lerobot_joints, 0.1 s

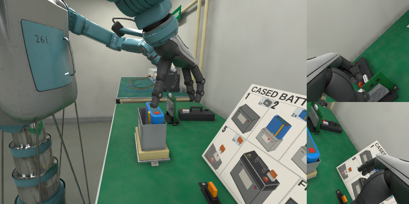R joints 85 53 -90 108 -113 51 -152, 507 -180 253, 0 0 -100, 83 56 0, 96, tips 15 -12 123, 21 106 124, 4 106 125. L joints 66 56 -77 106 38 -67 68, 530 292 197, 2 0 -100, -98 -18 -2, 30, tips 15 -25 124, 21 -69 126, 4 -69 125. Torso joints 387. Base. Camera 457 -538 345, -1 96 -27, 100 1 2
{"right_j1.pos": 85.3, "right_j2.pos": 52.9, "right_j3.pos": -89.8, "right_j4.pos": 108.0, "right_j5.pos": -113.5, "right_j6.pos": 51.2, "right_j7.pos": -152.4, "right_grip.pos": 100, "right_thumb_x.pos": 15.0, "right_thumb_y.pos": -12.0, "right_thumb_z.pos": 123.1, "right_index_x.pos": 21.2, "right_index_y.pos": 105.6, "right_index_z.pos": 124.3, "right_middle_x.pos": 4.1, "right_middle_y.pos": 106.3, "right_middle_z.pos": 125.3, "left_j1.pos": 66.5, "left_j2.pos": 56.4, "left_j3.pos": -76.7, "left_j4.pos": 105.9, "left_j5.pos": 37.8, "left_j6.pos": -66.8, "left_j7.pos": 67.9, "left_grip.pos": 31, "left_thumb_x.pos": 14.9, "left_thumb_y.pos": -24.6, "left_thumb_z.pos": 124.2, "left_index_x.pos": 21.1, "left_index_y.pos": -69.0, "left_index_z.pos": 125.7, "left_middle_x.pos": 3.9, "left_middle_y.pos": -69.5, "left_middle_z.pos": 125.1, "t1.pos": 387.0, "forward.pos": 0.0, "left.pos": 0.0, "turn_left.pos": 0.0}

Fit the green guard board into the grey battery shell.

{"right_j1.pos": 85.3, "right_j2.pos": 52.9, "right_j3.pos": -89.8, "right_j4.pos": 108.0, "right_j5.pos": -113.4, "right_j6.pos": 51.2, "right_j7.pos": -152.5, "right_grip.pos": 100, "right_thumb_x.pos": 15.0, "right_thumb_y.pos": -12.0, "right_thumb_z.pos": 123.1, "right_index_x.pos": 21.2, "right_index_y.pos": 105.6, "right_index_z.pos": 124.3, "right_middle_x.pos": 4.0, "right_middle_y.pos": 106.3, "right_middle_z.pos": 125.3, "left_j1.pos": 65.2, "left_j2.pos": 59.1, "left_j3.pos": -76.0, "left_j4.pos": 101.2, "left_j5.pos": 39.1, "left_j6.pos": -60.4, "left_j7.pos": 63.4, "left_grip.pos": 31, "left_thumb_x.pos": 14.8, "left_thumb_y.pos": -24.3, "left_thumb_z.pos": 124.2, "left_index_x.pos": 20.8, "left_index_y.pos": -69.0, "left_index_z.pos": 124.9, "left_middle_x.pos": 3.9, "left_middle_y.pos": -69.4, "left_middle_z.pos": 125.8, "t1.pos": 387.0, "forward.pos": 0.1, "left.pos": -0.2, "turn_left.pos": 0.0}
